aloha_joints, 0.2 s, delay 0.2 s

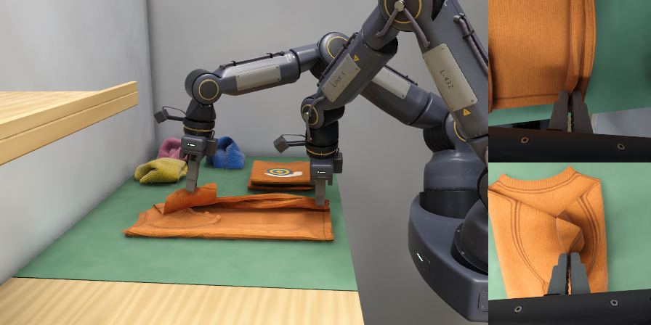R joints -15 62 10 46 -32 73 28, 662 -41 858, 16 0 -99, 0 -100 0, 3. L joints -33 38 4 108 -9 36 43, 375 -72 822, 0 -29 -96, 0 -96 29, 4. Torso joints 402. Base. Camera 404 1041 1192, 12 -96 -25, -99 -12 -2
[-0.570, 0.671, 0.069, 1.878, -0.152, 0.629, 0.744, 0.04, -0.267, 1.085, 0.174, 0.802, -0.565, 1.266, 0.493, 0.03, 0.402, 0.000, 0.000, 0.000]

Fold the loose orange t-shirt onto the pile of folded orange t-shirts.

[-0.427, 0.665, 0.146, 1.951, -0.095, 0.506, 0.619, 0.01, -0.290, 1.155, 0.161, 0.796, -0.570, 1.211, 0.534, 0.01, 0.402, 0.000, 0.000, 0.000]
